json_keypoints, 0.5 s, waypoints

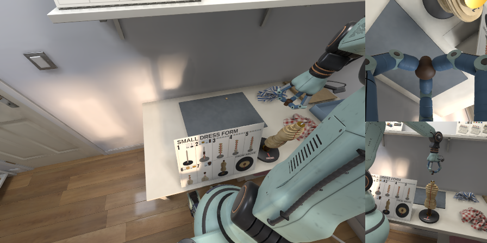R 303 -344 326, 1 -1 -100, -29 96 -1, 20, tips 0 -19 132, 15 8 132, -16 9 132. Base. Camera 42 194 725, 55 -13 -82, -22 -97 0
{"arm": {"points": [301.5, -342.5, 445.6, 309.1, -362.8, 325.9, 297.3, -324.4, 325.4], "thumb": [0.0, -19.1, 131.5], "index": [15.4, 8.2, 131.6], "middle": [-15.5, 8.7, 131.7]}, "base": [0.0, 0.0, 0.000]}

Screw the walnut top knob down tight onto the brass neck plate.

{"arm": {"points": [216.0, -359.0, 468.1, 218.6, -372.3, 348.2, 214.3, -347.2, 348.0], "thumb": [0.0, -14.2, 128.3], "index": [7.7, 3.9, 126.6], "middle": [-7.5, 4.1, 126.5]}, "base": [0.0, -0.2, 0.000]}
